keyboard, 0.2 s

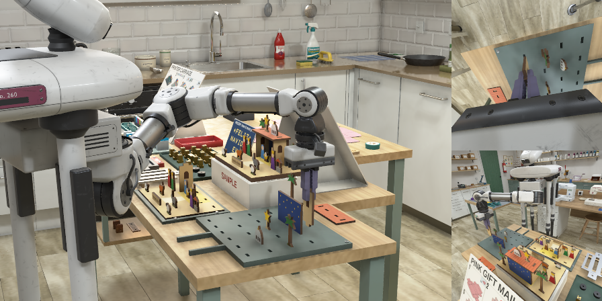R 192 502 1527, 0 100 0, -93 0 -38, 5. Base. Camera 1483, 0 25 97, 100 1 0

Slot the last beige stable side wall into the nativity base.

> a35 r17 w19 q3 x5
